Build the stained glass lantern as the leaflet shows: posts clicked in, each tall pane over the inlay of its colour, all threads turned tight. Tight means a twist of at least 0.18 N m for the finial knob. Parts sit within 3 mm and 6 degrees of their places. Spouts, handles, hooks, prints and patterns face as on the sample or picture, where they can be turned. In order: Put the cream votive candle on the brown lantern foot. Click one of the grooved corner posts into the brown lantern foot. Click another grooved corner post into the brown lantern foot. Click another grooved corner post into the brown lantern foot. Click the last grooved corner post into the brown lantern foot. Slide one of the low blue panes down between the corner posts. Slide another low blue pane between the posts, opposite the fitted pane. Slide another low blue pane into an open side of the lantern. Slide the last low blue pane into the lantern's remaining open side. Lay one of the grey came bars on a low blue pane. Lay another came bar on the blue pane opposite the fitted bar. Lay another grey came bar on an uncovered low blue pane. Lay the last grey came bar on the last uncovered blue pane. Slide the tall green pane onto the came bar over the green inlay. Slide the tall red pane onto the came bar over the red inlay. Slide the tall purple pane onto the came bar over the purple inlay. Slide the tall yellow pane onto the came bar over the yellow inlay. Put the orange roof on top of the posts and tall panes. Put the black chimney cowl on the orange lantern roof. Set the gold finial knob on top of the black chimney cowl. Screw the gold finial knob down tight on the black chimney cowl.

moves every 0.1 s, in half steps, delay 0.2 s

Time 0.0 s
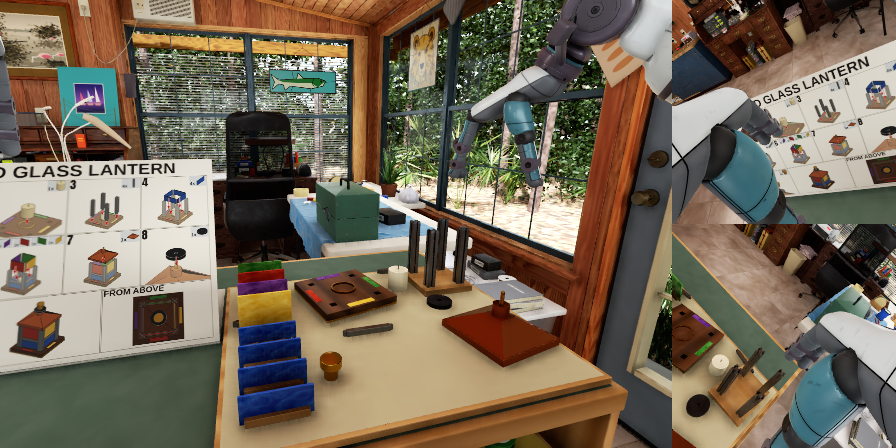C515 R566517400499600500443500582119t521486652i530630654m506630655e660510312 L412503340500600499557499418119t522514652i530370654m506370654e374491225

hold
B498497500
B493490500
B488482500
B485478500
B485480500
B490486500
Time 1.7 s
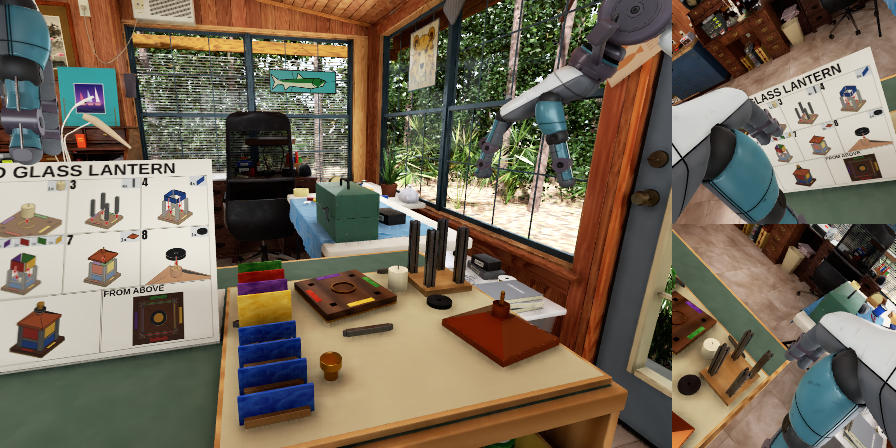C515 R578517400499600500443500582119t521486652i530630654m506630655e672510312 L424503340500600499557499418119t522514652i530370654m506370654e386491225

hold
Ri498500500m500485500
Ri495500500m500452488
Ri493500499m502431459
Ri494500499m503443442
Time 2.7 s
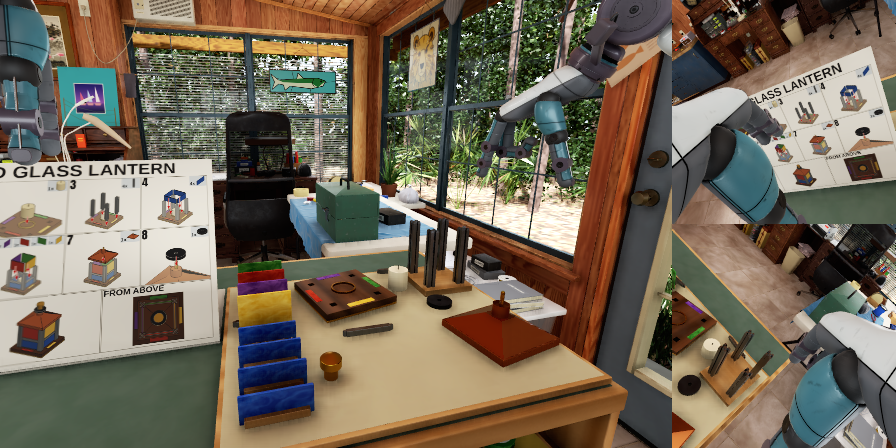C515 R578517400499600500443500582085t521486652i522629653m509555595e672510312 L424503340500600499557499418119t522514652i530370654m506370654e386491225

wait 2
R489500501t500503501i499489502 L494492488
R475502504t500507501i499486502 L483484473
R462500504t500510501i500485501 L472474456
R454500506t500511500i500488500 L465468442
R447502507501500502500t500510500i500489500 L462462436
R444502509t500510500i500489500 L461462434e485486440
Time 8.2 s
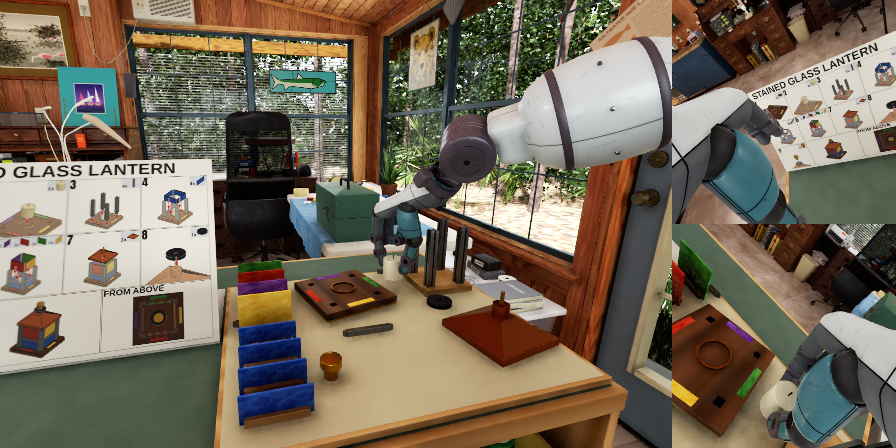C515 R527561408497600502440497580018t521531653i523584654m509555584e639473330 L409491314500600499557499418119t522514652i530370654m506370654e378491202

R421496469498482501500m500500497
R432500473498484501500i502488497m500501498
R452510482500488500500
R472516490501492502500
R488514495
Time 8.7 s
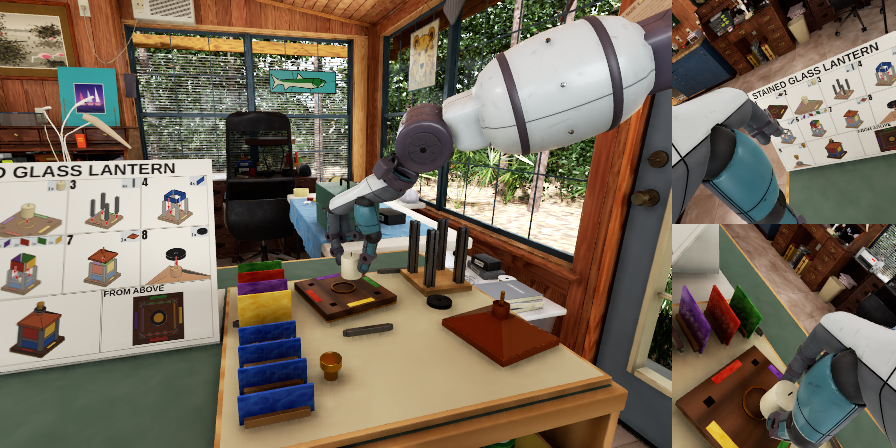C515 R505556400498600502427497568018t521532653i523584655m509555580e626467335 L409491314500600499557499418119t522514652i530370654m506370654e378490202

hold
hold
hold
R502502499
R502506499499500503500
R502508499
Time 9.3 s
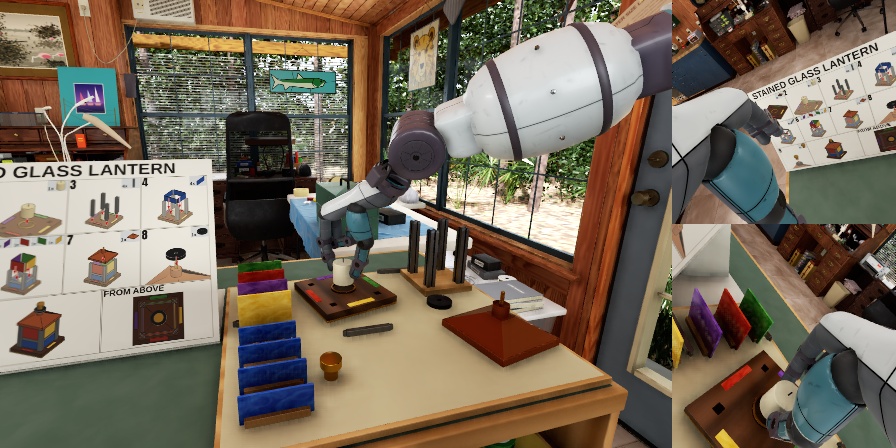C515 R503559399497600502425496566018t521532653i523584654m509556579e623467336 L409491314500600499557499418119t522514652i530370654m506370654e378490202

R502508499
R500508500
R500508500
R500506500
R500506500
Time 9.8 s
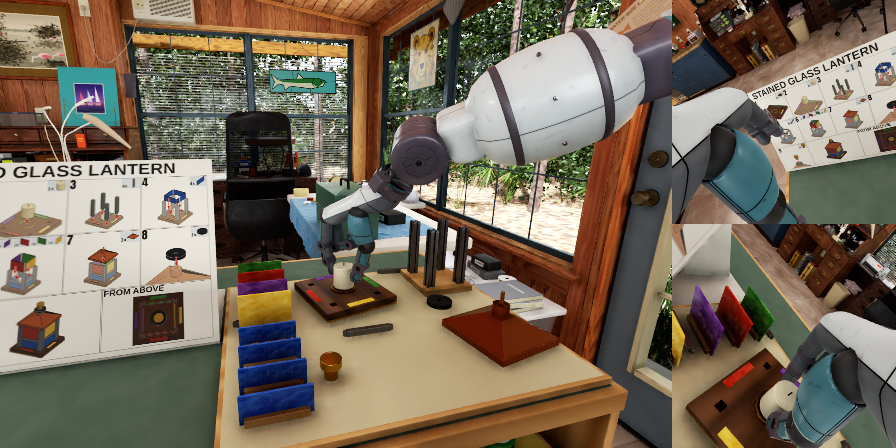C515 R503561398496600502425496566018t521532653i523584654m509556579e624468336 L409491314500600499557499418119t522514652i530370654m506370654e378491202

hold
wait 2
Rt501506499i501494499
Rt500501500i500499500
Rt500499500i500501500
hold
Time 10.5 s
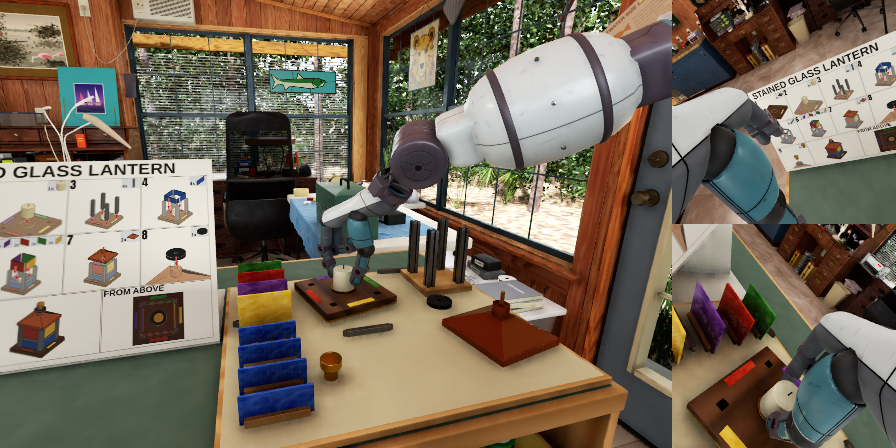C515 R503562398496600502425496566018t521531653i523585655m509556579e623469337 L409491314500600499557499418119t522514652i530370654m506370654e378491202

Rt500499500i500501500
Rt500499500
Rt500495500i499505500m500500501
Rt500493500i499507500m500499506
Ri499506500m500500507
Rm500500507
Rm500500507
Rm500499506
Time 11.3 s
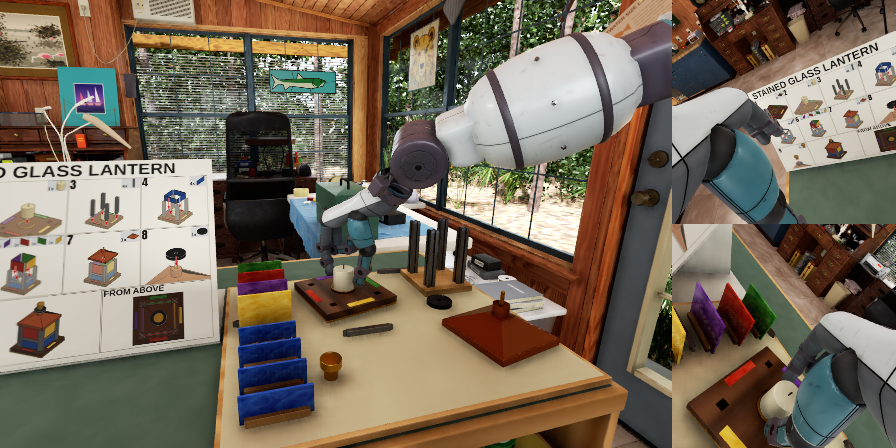C515 R503562398496600502425496566029t521524653i522593655m509555584e623468337 L409491314500600499557499418119t522514652i530370654m506370654e378491202

Rm500499505
Rm500500502
R500488500t500504500i500496500m500500501
R500468500t501507500i501493500
R512450501500506500500t500510500i501490500
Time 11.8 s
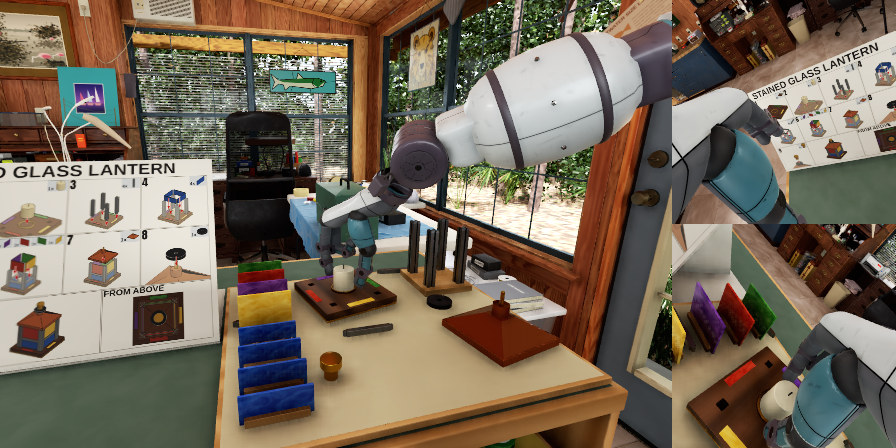C515 R503562398496600502425496566031t521523653i522593655m509554592e623468337 L409491314500600499557499418119t522514652i530370654m506370654e378491202

R533444503500518500500t500502500i500497500
R554446508500530500500t500506499i500493499m500500498
R566456510500534500500t500499500i500498500m500500501
R572460512502536499500t500503500i500497500m500500501
R574464513501536497500t500498500i500501500
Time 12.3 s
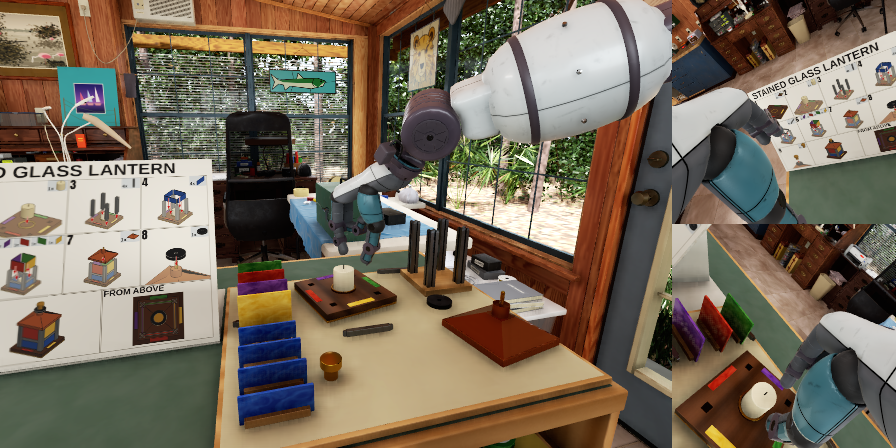C515 R510550399496600502434495575019t521530653i522585655m509554592e629465331 L409491314500600499557499418119t522514652i530370654m506370654e378491202

R574464513499536498500t500505499i501494499m500500499
R574462511499538498500t500500501i500499500m500501500
R574464511501536497500t500500501
R571466510501534497500t500505499i500496499m500500499
R559478510501530497500t500501500i500501500m500500501
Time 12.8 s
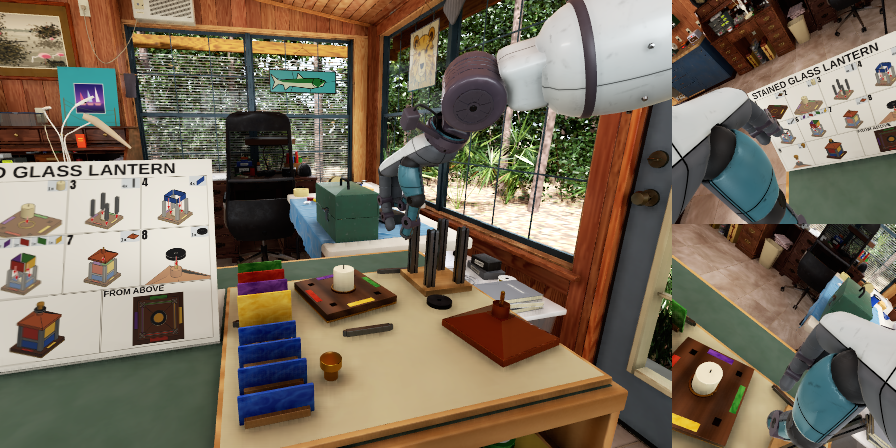C515 R530540402496600503463495593013t522533652i523580654m509554592e642463323 L409491314500600499557499418119t522514652i530370654m506370654e378491202

R545494508501522497500t500501500
R528506506499512498500m500500501
hold
hold
hold
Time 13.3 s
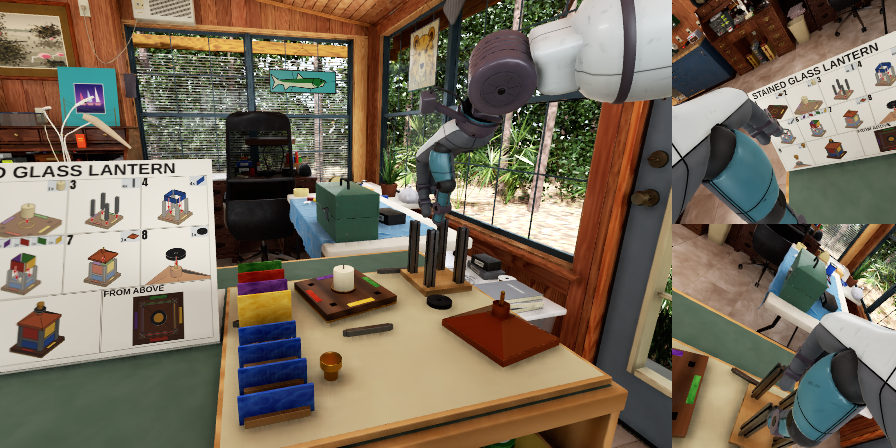C515 R544535405498600504485495599014t521534653i523582654m509555593e648463318 L409491314500600499557499418119t522514652i530370654m506370654e378491202

R500516500
R502536499t500502500
R503550501t500506500i500497500
R501550502
R498540501t500505500i500496500
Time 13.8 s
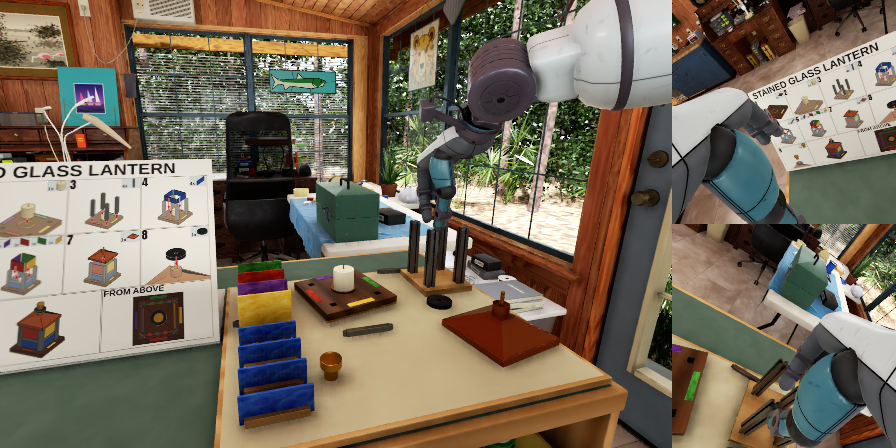C515 R544539405499600504485496599014t521534653i523582654m509554593e648464319 L409491314500600499557499418119t522514652i530370654m506370654e378490202

R500528500t500504500i500496500
R500512500t500504500
Rt500504500i501496500
R500500500t500504500i501496500
Rt500502499i500498499
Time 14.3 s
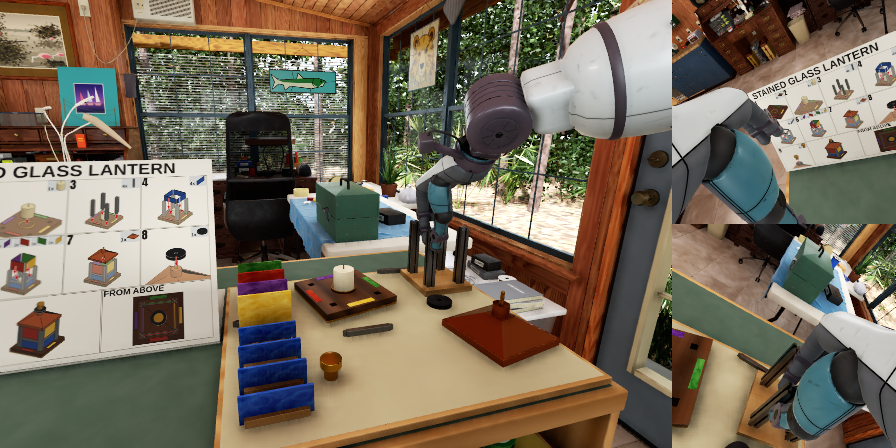C515 R544548405499600504485496599005t522541653i523577655m509554593e647467321 L409491314500600499557499418119t522514652i530370654m506370654e378491202

R499498498t501507498i501494498m500500497
R500482500t501512496i501489496m500499496
R497460499t501513495i502488496
R481440499502496499500t501513496i502487496m500500496
R463432499501494497500m500500496
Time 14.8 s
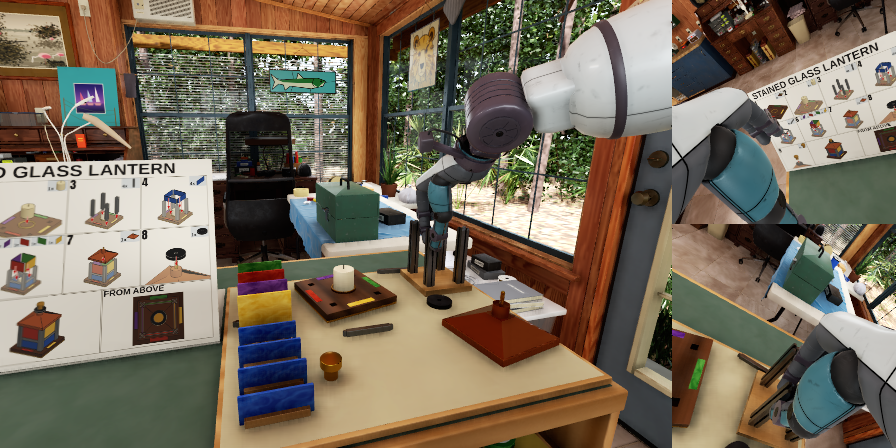C515 R544548405499600504485496599001t522543653i524575654m509555592e647467321 L409491314500600499557499418119t522514652i530370654m506370654e378491202

R437442497499492498500m500500496
R412458496500490500500m500500496
R402474497500488500500
R400482498500488500500m500500496
R399488496501490502500
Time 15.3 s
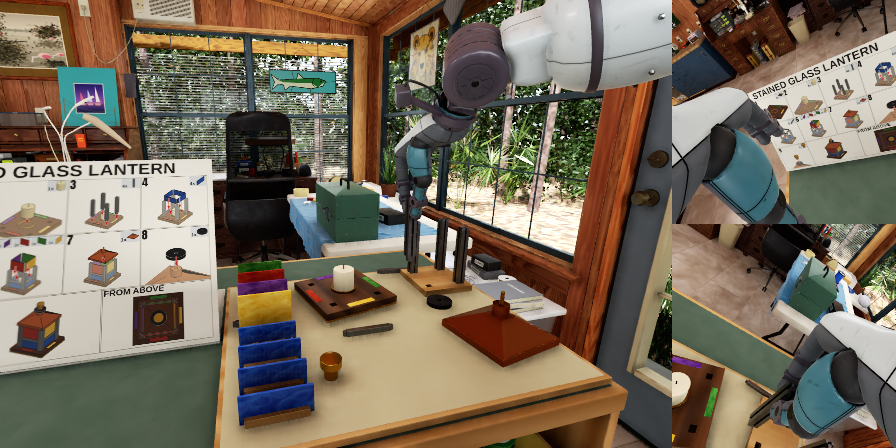C515 R531532404499600505479495598000t521544653i524574654m509554585e637456321 L409491314500600499557499418119t522514652i530370654m506370654e378490202

R399492496501490502500m500500496
R399502496501490502500e424496531
R402514497501490502500e434520541
R413534498499490503500m500502499e449544549
R432550499499490503500e456542541
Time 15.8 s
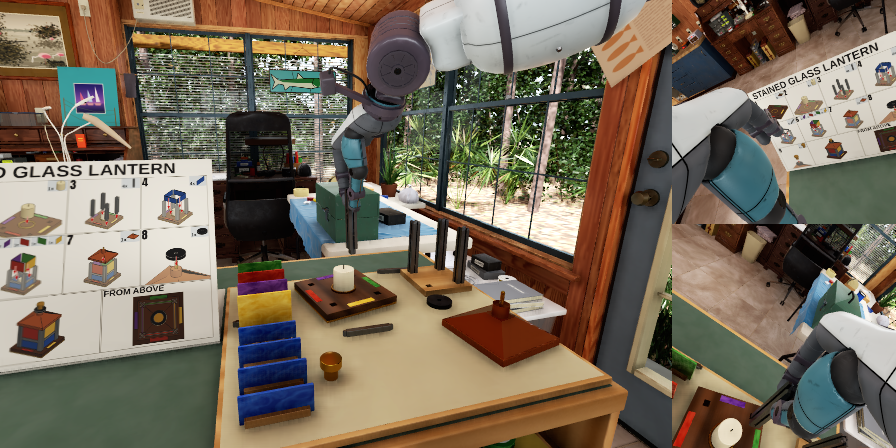C515 R507529404499600505470495595000t521544653i524574654m509554580e615449328 L409491314500600499557499418119t522514652i530370654m506370654e378490202

R460554501501492502500e471530526
R482544500501494502500
R496524497
R502508499
hold
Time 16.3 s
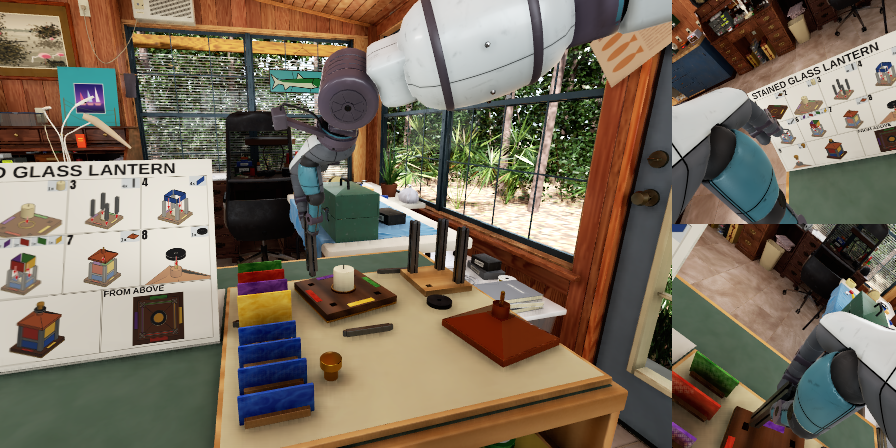C515 R488541404499600504462496592001t521544653i524575654m509556579e604457337 L409491315500600499557499418119t522514652i530370654m506370654e378491202

hold
R501502497503500501500
R502504495
R503504494503500501500
R503504496503502501500
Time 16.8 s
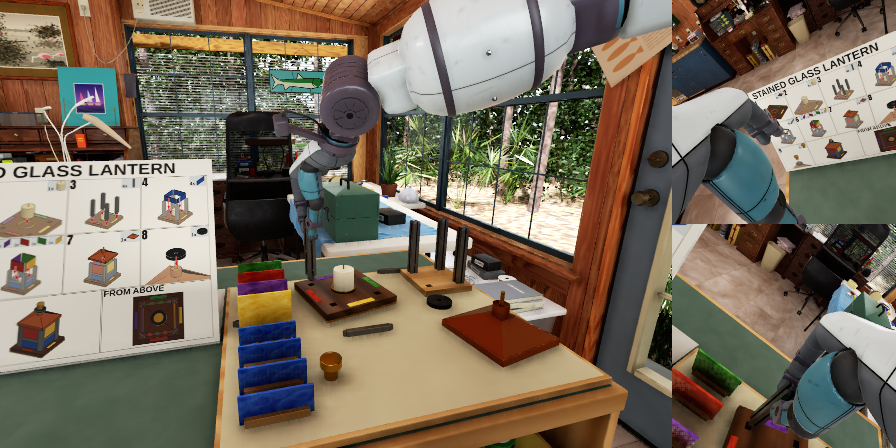C515 R488542403498600505462495592001t521544653i524575654m509556579e604458337 L409491314500600499557499418119t522514652i530370654m506370654e378491202

R502504499
R500504500
R500506500
R500508500
R500508500
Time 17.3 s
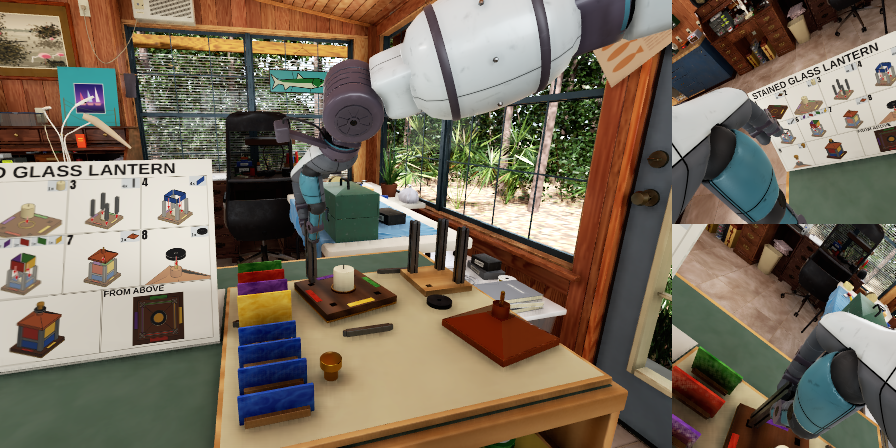C515 R488543403497600506463493593001t521544653i524575654m509556579e605458337 L409491314500600499557499418119t522514652i530370654m506370654e378491202

R500508500
hold
hold
hold
R499502498500504500500t504523492i504478492m500499501e499504503
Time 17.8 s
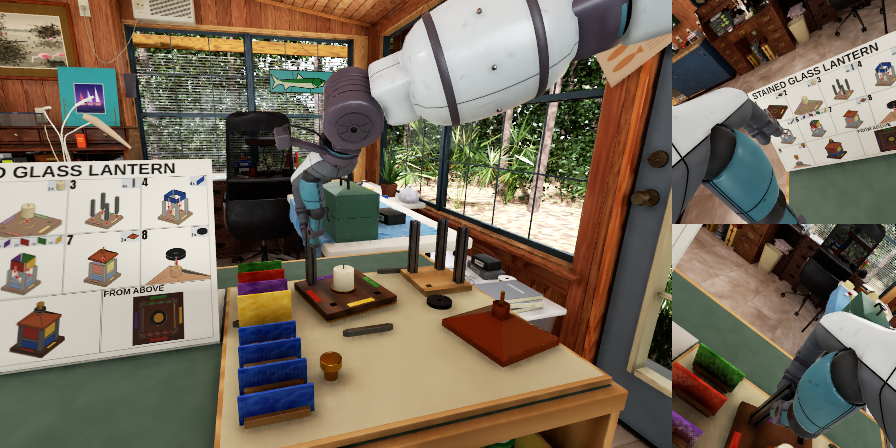C515 R488545403497600506463493593001t521544653i524575654m509556579e604459338 L409491314500600499557499418119t522514652i530370654m506370654e378491202

R499504498502508499500t506536484i507465484e499512507
R500506500502506499500t506540481i507462481m500500501e501518511
R500508500t506540480i508462480e503518510
R500510500m500501499e504514507
R500514500e500508504
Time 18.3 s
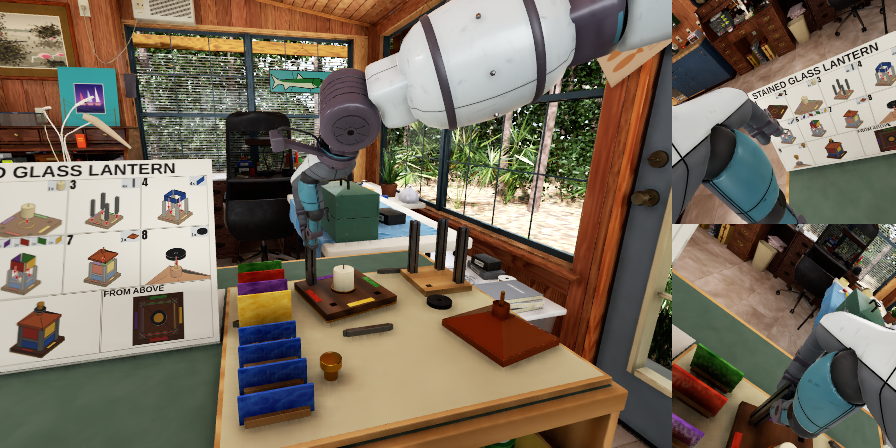C515 R488546402498600507466493594000t522545653i524574654m509555580e604461339 L409491314500600499557499418119t522514652i530370654m506370654e378491202

R500520500
R500526500
R501530502
R502534504
R502534504
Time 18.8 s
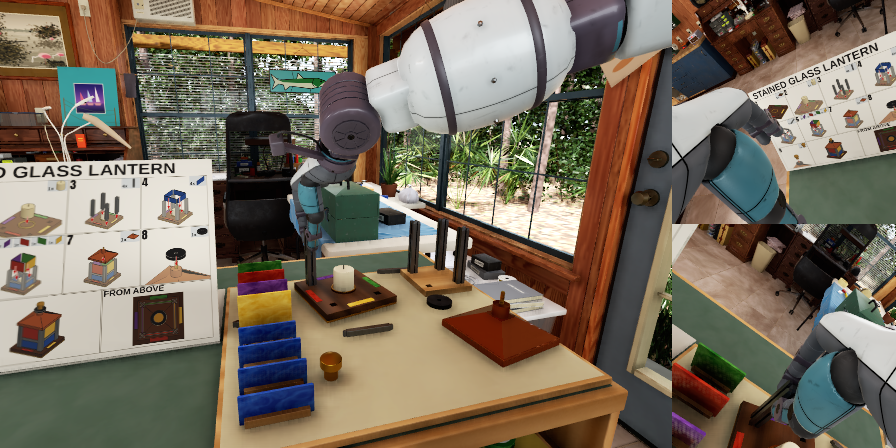C515 R488547402497600508466492594000t521546652i524574654m509556579e604462340 L409491314500600499557500418119t522514652i530370654m506370654e378490202

hold
hold
R502524504t505533485i507466484
R502514504t504527489i505472488
R502508504t503522492i504476491
R501504502497500499500t502516495i502483495
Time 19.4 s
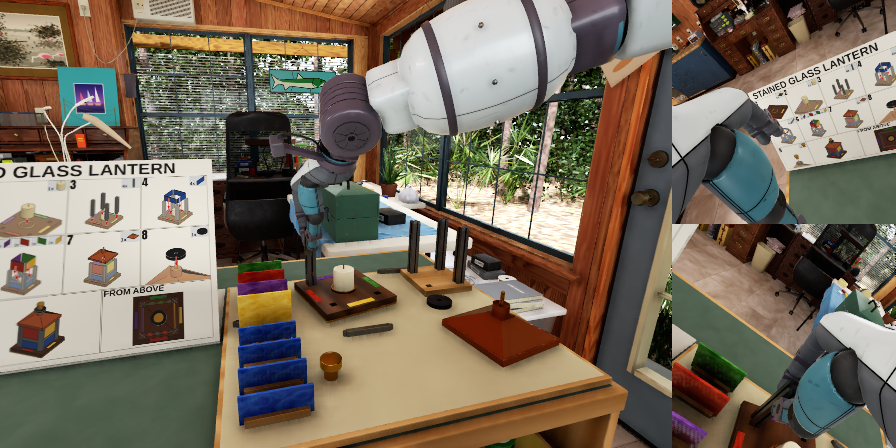C515 R488547402497600508466491594000t521546652i524575654m509556579e605463340 L409491314500600499557500418119t522514652i530370654m506370654e378491202

R498502501t499506498i497493498
Rt500501500i499500500
Rt500500499
Ri499501499
Rt501500499
Rt501498500i500502500
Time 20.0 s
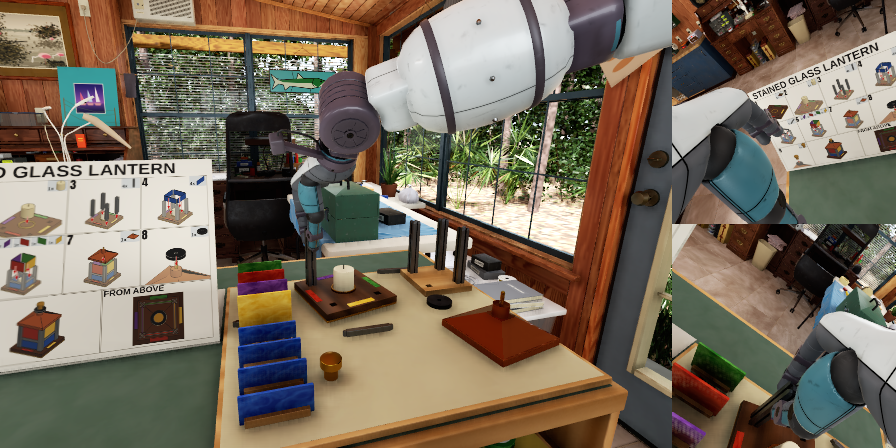C515 R488547402498600507466493594002t520544653i524576655m509556579e605462340 L409491314500600499557499418119t522514652i530370654m506370654e378490202

Rt501492500i499507500m500498503
Rt501490501i499508500m500499504
Ri499505500m500498509
Rt500497501i500501500m500499509
Ri500498500m499500509
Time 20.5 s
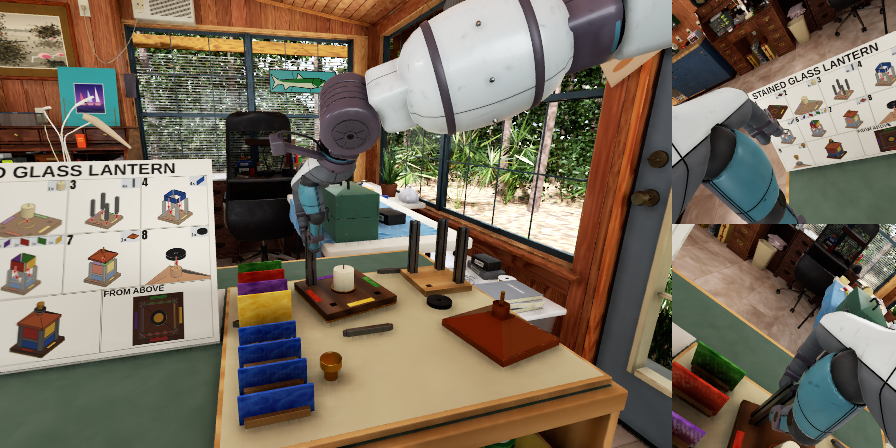C515 R488547402498600507466493594011t521537652i523582654m509555581e605462340 L409491314500600499557499418119t522514652i530370654m506370654e378490202

R500496500m500500503
R500480500m500500503
R500462500t500501500i500501500m500500502
R505446502t500505499i500497499m500501501
R516442505500502500500t500501500i500501500m500501501
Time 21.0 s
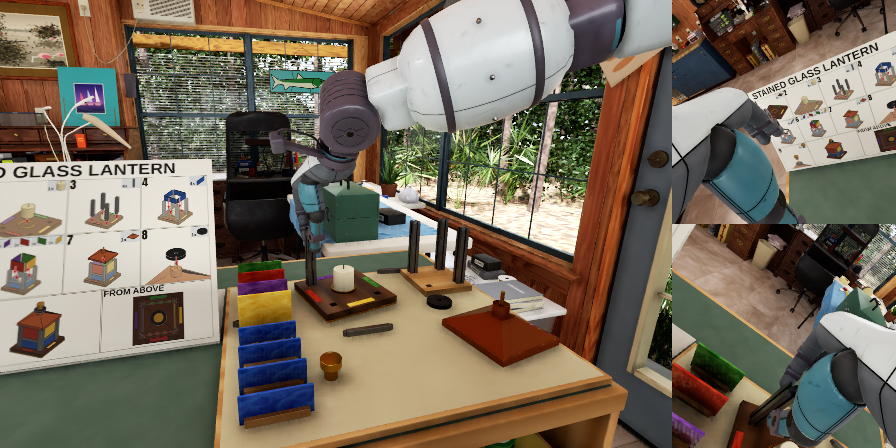C515 R488547402498600507466493594014t521534653i523583654m509554591e605462340 L409491314500600499557499418119t522514652i530370654m506370654e378490202

R545458517500506500500t500504499i500496500m500500499
R574478529500508500500t501507498i501493499m500500496
R588494535497508499500t500497501i500500501m500500501
R591496536497510499500t500495501
R590498534497510499500e564528489
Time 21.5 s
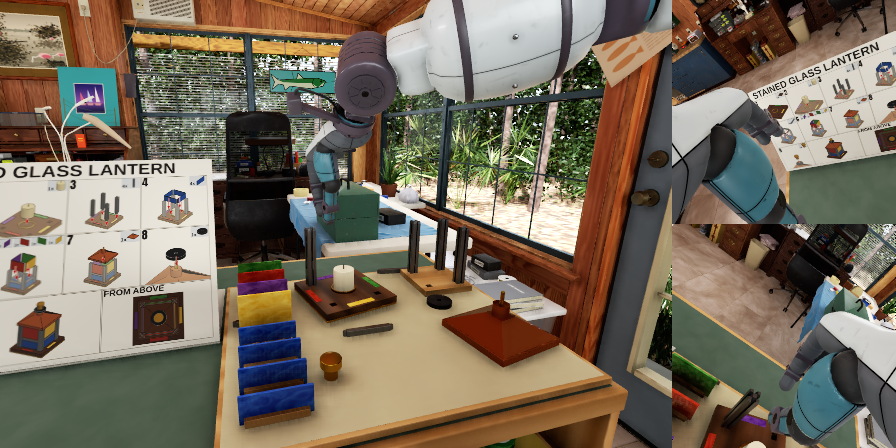C515 R495534405498600507469493595010t522537653i523581654m509554592e613460336 L409491314500600499557499418119t522514652i530370654m506370654e378491202

R587496533499510498500e563530487
R590496534499510498500t500499500
R588496535499510498500
R583498533500508500500
R576502528500508500500
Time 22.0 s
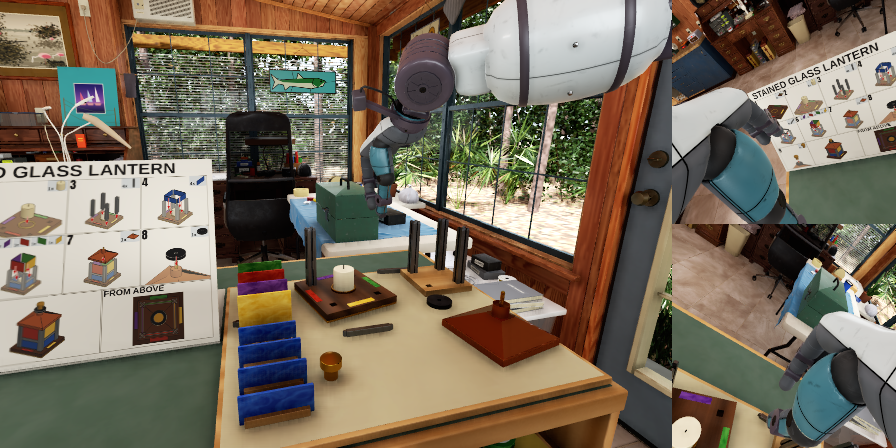C515 R519533414498600505477494597014t522534653i523582655m509554593e630467332 L409491314500600499557499418119t522514652i530370654m506370654e378491202

R556510520499506498500
R534516514499504498500
R515514508
hold
hold
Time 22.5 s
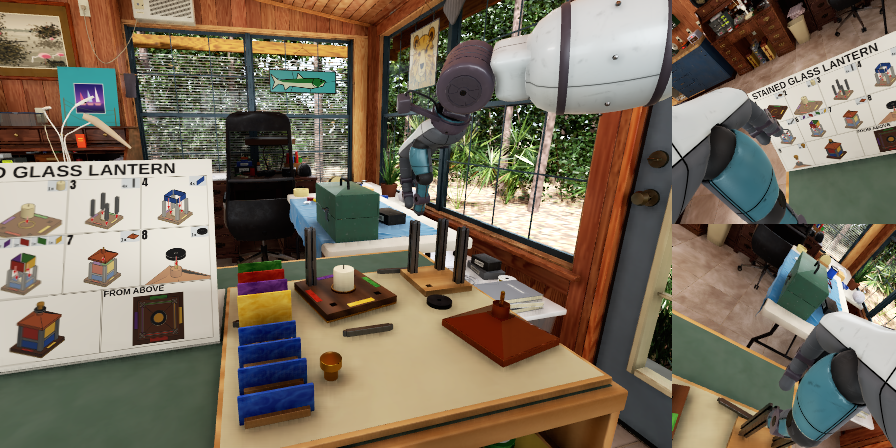C515 R540535421499600504484495599014t522534653i523582655m509554593e641473329 L409491314500600499557499418119t522514652i530370654m506370654e378491202

hold
R500518500
R500536500t500502500i500497500
R500548500t500505500i501494500
R500548500i501493500
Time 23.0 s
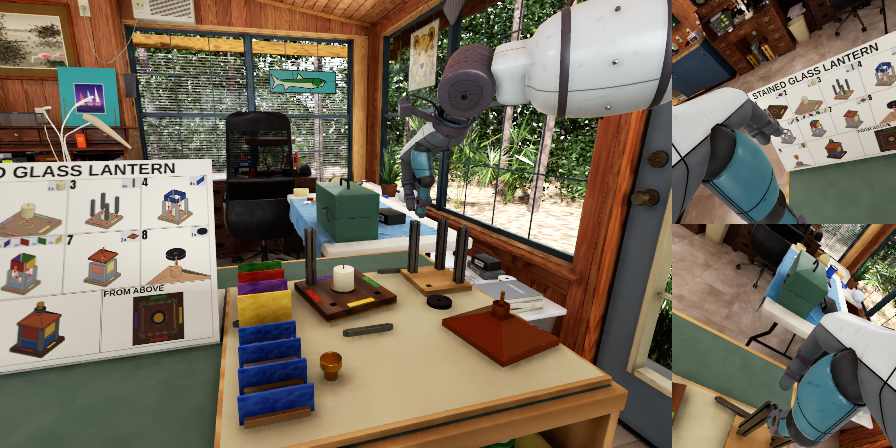C515 R540536422499600505485495599014t522534653i523582655m509554593e641474329 L409491314500600499557499418119t522514652i530370654m506370654e378491202

R500542500t500504500i501493500
R500530500t500504500i501494500
R500514500t500504500i501494500
Rt499500500i500498500
Rt500504499i500494498m500500499
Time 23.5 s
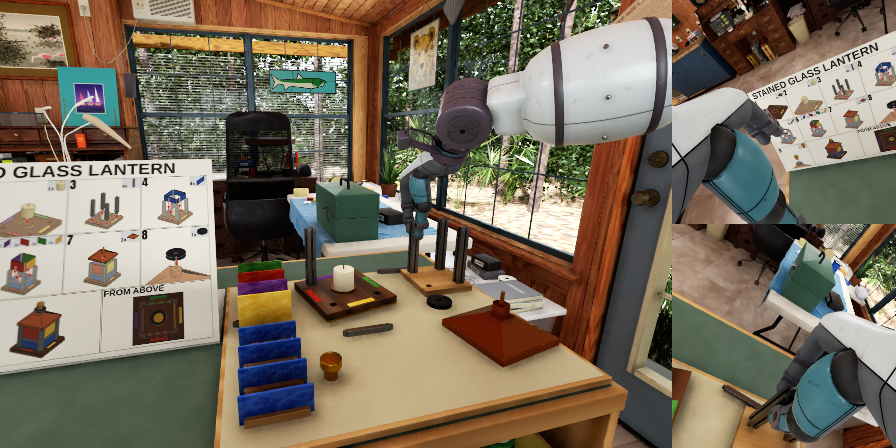C515 R540548422499600504485495599005t522539653i524574655m509554593e641477331 L409491314500600499557499418119t522514652i530370654m506370654e378491202

Rt501510497i501489496m500499496
R500498500t502515496i503486495
R500482500i502487495m500500496
R499462498t502515495i503486495m500500496
R486446487500498500500i502486495m500500496
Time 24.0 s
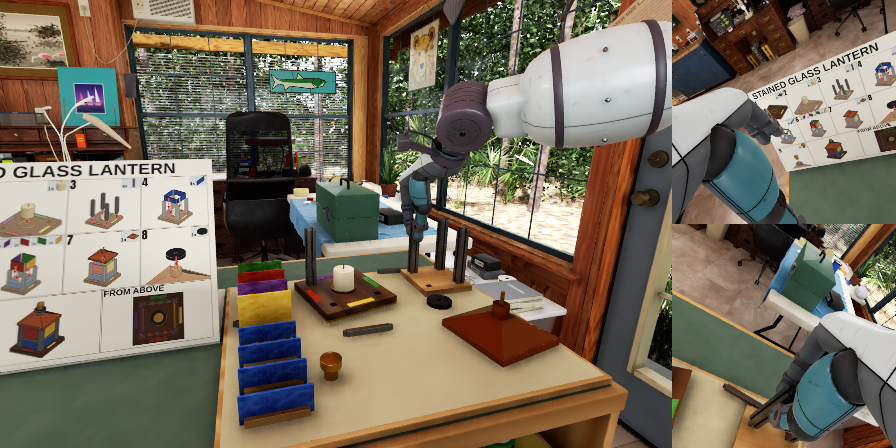C515 R540548422499600504485495599002t521540653i524571655m509554590e641477331 L409491314500600499557499418119t522514652i530370654m506370654e378491202

R469440471500494500500t502515496m500500496
R448450453500490500500
R435466439500490500500t502514496m500500496e480476501
R429478433500490500500
R429482433500490500500m500500496
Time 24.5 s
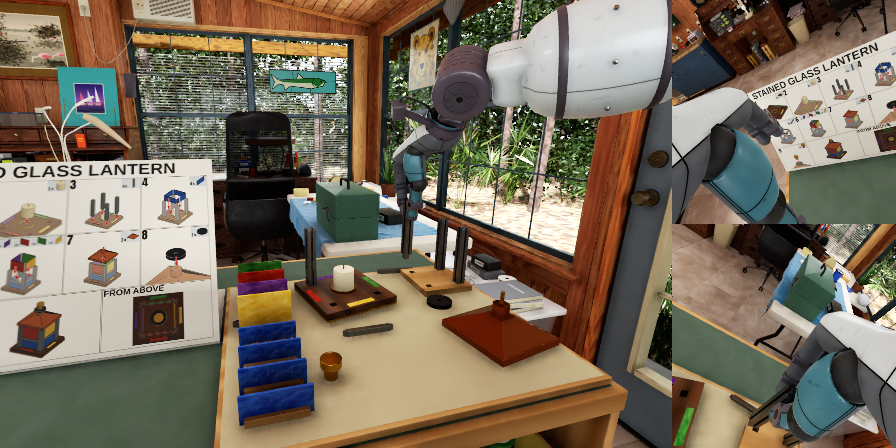C515 R534536416499600505480495598002t521540653i525571655m509554584e639471329 L409491314500600499557499418119t522514652i530370654m506370654e378491202

R429486433497490499500
R426488432497490499500
R426496432500488500500m500502499
R429508433500488500500
R438528442498490501500
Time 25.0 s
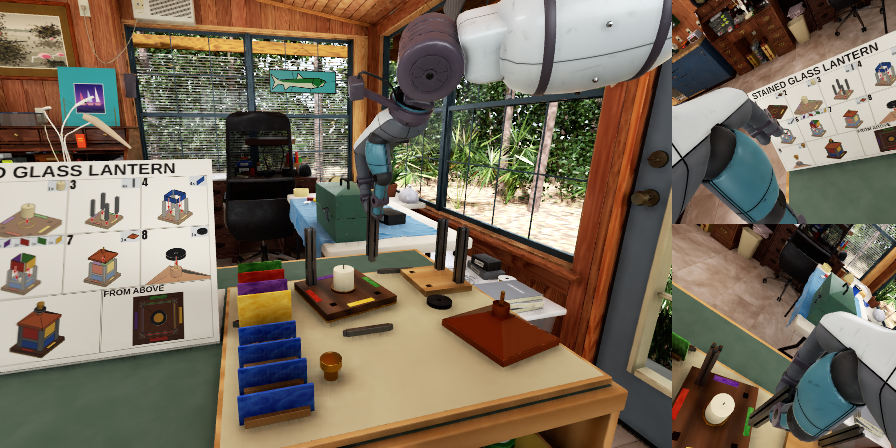C515 R514531398499600504471495596002t521541653i525571655m509554580e630463330 L409491314500600499557499418119t522514652i530370654m506370654e378490202

R451544453498492501500
R470550473498494501500e482512516
R486544487499494503500
R498526496
hold
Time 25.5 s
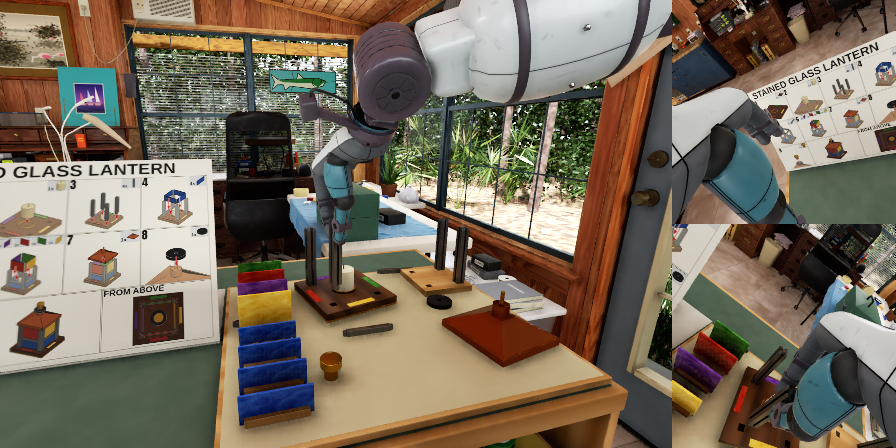C515 R499538384499600504464496593002t521541653i525571655m509556579e620460333 L409491314500600499557499418119t522514652i530370654m506370654e378490202

R500498500500500500500
hold
hold
R500504500499506498500
R500504500500512496500
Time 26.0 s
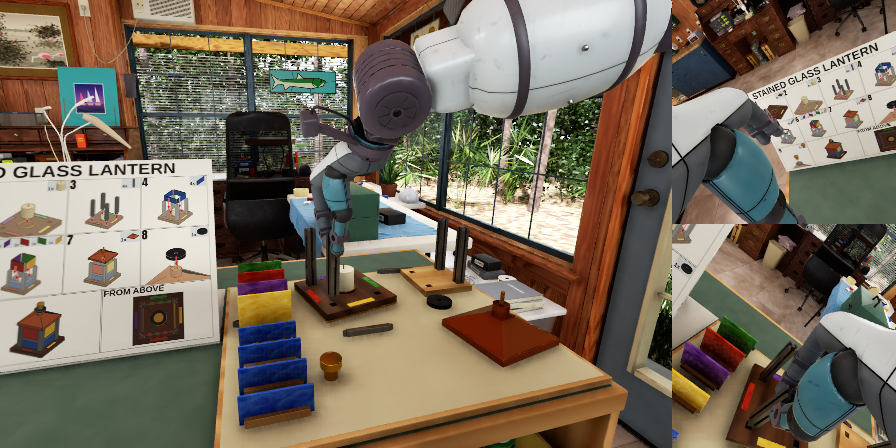C515 R499542383498600504462495592002t521541653i525571655m509556579e620461334 L409491314500600499557499418119t522514652i530370654m506370654e378490202

R499504498
R499506498
R500508500
R500508500
R500508500
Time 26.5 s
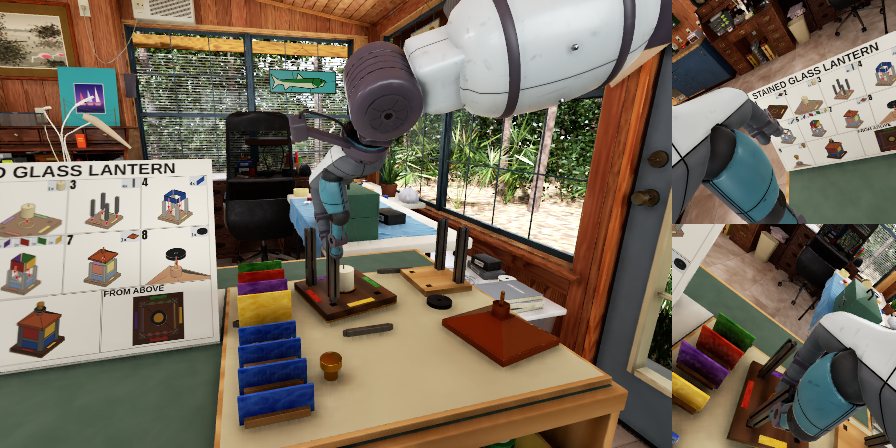C515 R498543383500600504467496594002t521541653i525571655m509556579e617460334 L409491314500600499557499418119t522514652i530370654m506370654e378490202

R500508500t503515496m500500499
hold
hold
hold
R500502500500506500500t504525491i504476490m500500502
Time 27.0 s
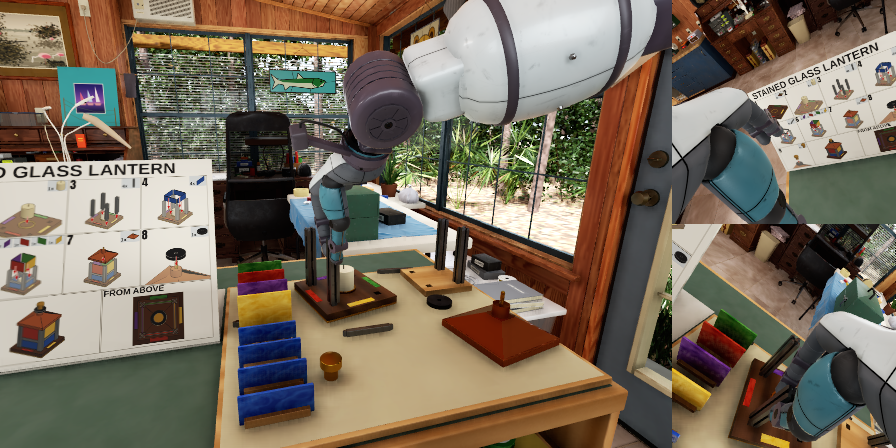C515 R498545383500600504467496594003t522541653i525571655m509556578e617460335 L409491314500600499557499418119t522514652i530370654m506370654e378490202

R500504500500510500500t506538483i507463482
R499506498t507542480i508460478m500500501
R499508498i507459478
R500510500m500500499
R502514499
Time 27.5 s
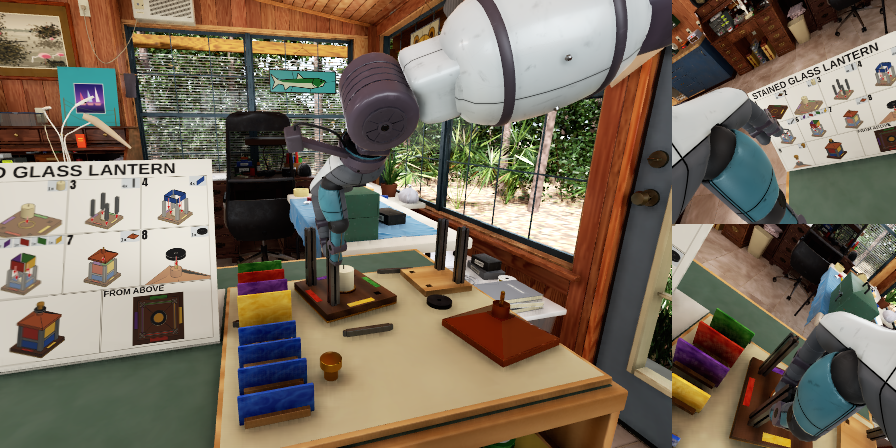C515 R498546383500600504471496596001t522542653i525571655m509556580e615460335 L409491314500600499557499418119t522514652i530370654m506370654e378490202

R501520502
R501526502
R501530502
R503534501t505540481i508458477
R503534501
